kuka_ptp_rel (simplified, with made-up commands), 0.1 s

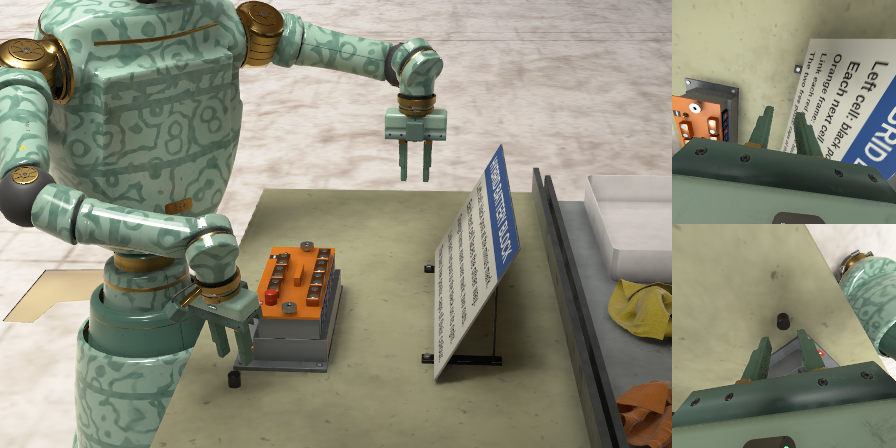R joints 76 29 -80 73 107 -91 -37, 561 -151 59, -6 19 -98, -96 -27 1, 37. L joints 66 61 -48 112 129 -134 48, 461 330 217, -1 -1 -100, 72 70 -1, 30. Torso joints 259. Base. Camera 1807 -942 875, -72 58 -38, 63 78 -2

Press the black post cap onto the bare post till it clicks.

R: PTP_REL {A1 -0.50, A2 -0.15, A3 0.07, A4 -0.60, A5 -0.46, A6 0.49, A7 -0.68}
